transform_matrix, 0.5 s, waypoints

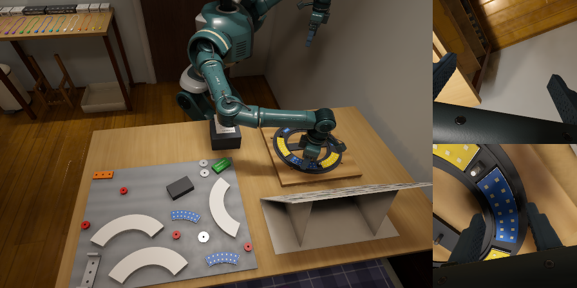R 544 -383 58, 0 0 -100, 9 -100 0, 50. L 389 150 266, 0 0 -100, 0 100 0, 110. Base. Camera 481 -1032 792, -28 59 -76, 90 44 1
right matrix: 0.996 0.085 0.001 0.544 0.085 -0.996 -0.001 -0.383 0.001 0.001 -1.000 0.058; gripper: 0.050
left matrix: -1.000 -0.001 0.000 0.389 -0.001 1.000 0.000 0.150 0.000 0.000 -1.000 0.266; gripper: 0.110
base: 0.000 0.000 0.000

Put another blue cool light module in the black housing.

right matrix: 0.996 0.084 0.002 0.521 0.084 -0.996 0.000 -0.413 0.002 0.000 -1.000 0.091
left matrix: -1.000 -0.001 0.001 0.389 -0.001 1.000 0.000 0.150 -0.001 0.000 -1.000 0.266
